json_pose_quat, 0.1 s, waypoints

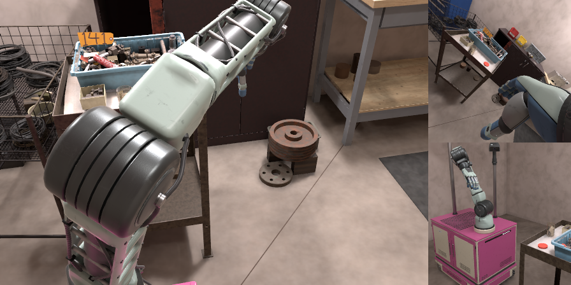R 529 -400 297, 0 0 -100, 100 0 0, 71, tips 13 -2 104, 18 81 105, 3 81 105, -10 82 102, -24 82 89. Camera -256 -209 750, 78 -13 -61, -18 -98 -2
{"arm": {"position": [0.529, -0.400, 0.297], "rotation": [0.002, -0.707, -0.707, 0.001], "gripper": 0.071, "thumb": [0.013, -0.002, 0.104], "index": [0.018, 0.081, 0.105], "middle": [0.003, 0.081, 0.105], "ring": [-0.010, 0.082, 0.102], "little": [-0.024, 0.082, 0.089]}}

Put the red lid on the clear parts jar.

{"arm": {"position": [0.604, -0.383, 0.283], "rotation": [0.000, -0.707, -0.707, 0.000]}}
